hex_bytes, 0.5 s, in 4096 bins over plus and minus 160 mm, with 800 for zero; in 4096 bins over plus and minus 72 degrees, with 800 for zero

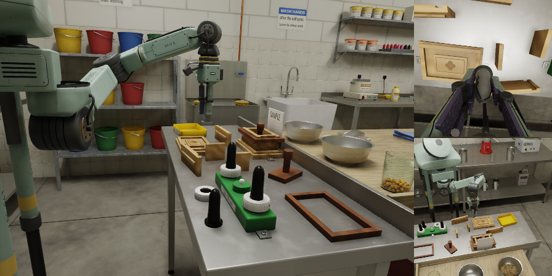R 6 145 915, 0 100 -1, 33 -1 -94, 24. Base. Camera 1193, 1 26 97, 100 -4 0

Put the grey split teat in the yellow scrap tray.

88B20A86D800800800D68800800800
